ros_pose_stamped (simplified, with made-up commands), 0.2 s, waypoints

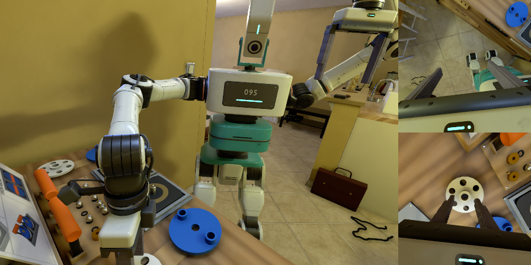R 618 -296 869, 0 0 -100, -100 -9 0, 57. L 294 220 1249, 0 0 -100, 0 -100 0, 128. Base. Camera 866 -182 1272, -93 0 -37, -3 100 7
right_pose: {position: {x: 0.6175, y: -0.2957, z: 0.8693}, orientation: {x: -0.737, y: 0.676, z: 0.000, w: 0.001}}
right_gripper: {position: 0.0569}
left_pose: {position: {x: 0.2939, y: 0.2201, z: 1.2489}, orientation: {x: 1.000, y: 0.001, z: 0.000, w: 0.001}}
left_gripper: {position: 0.1280}
base: {forward: 0.0000, left: 0.0000, turn_left: 0.000}

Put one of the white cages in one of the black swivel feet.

right_pose: {position: {x: 0.6175, y: -0.2967, z: 0.8359}, orientation: {x: -0.737, y: 0.676, z: 0.001, w: 0.000}}
base: {forward: -0.0007, left: 0.0000, turn_left: 0.000}
